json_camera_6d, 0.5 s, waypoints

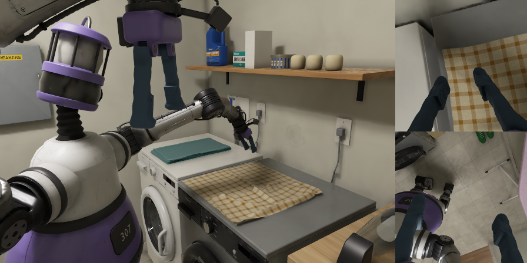R -51 -31 397, 3 96 26, -26 26 -93, 100. L 264 83 1456, 43 78 46, 53 20 -83, 38. Camera 582, -3 -96 -26
{"right": {"position": [-0.051, -0.031, 0.397], "rotation": [0.965, 0.036, -0.259, -0.260, 0.264, -0.929], "gripper": 0.100}, "left": {"position": [0.264, 0.083, 1.456], "rotation": [0.733, -0.598, 0.325, 0.528, 0.199, -0.825], "gripper": 0.038}}

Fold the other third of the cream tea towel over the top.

{"right": {"position": [-0.051, -0.031, 0.398], "rotation": [0.965, 0.036, -0.260, -0.260, 0.263, -0.929], "gripper": 0.100}, "left": {"position": [0.300, 0.150, 1.513], "rotation": [0.753, -0.582, 0.308, 0.501, 0.204, -0.841], "gripper": 0.038}}
